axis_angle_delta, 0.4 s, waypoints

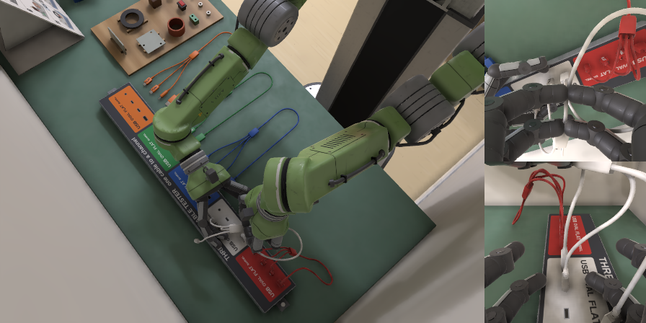R 613 -23 58, 27 91 -30, 96 -27 4, 87, tips 18 -46 146, 18 57 147, -18 28 146, -18 -28 147. L 606 14 136, 9 -8 -99, 63 78 0, 0, tips 18 8 131, 18 -5 132, -18 -7 132, -18 6 132. Base. Camera 802 66 980, -32 -17 -93, -61 79 6

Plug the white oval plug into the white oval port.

right position: -0.5 -2.1 0.6; gripper: 8.7; thumb: 0.0 0.0 0.0; index: 0.0 0.0 0.0; middle: 0.0 0.1 0.0; ring: 0.0 0.0 -0.1
left position: 0.0 0.0 0.1; rotation: -0.10 -0.08 -0.99 0.6; thumb: 0.0 -0.7 -0.5; index: 0.0 1.1 -0.7; middle: 0.0 1.2 -0.7; ring: 0.0 -1.1 -0.8
base: 0.0 0.0 0.0
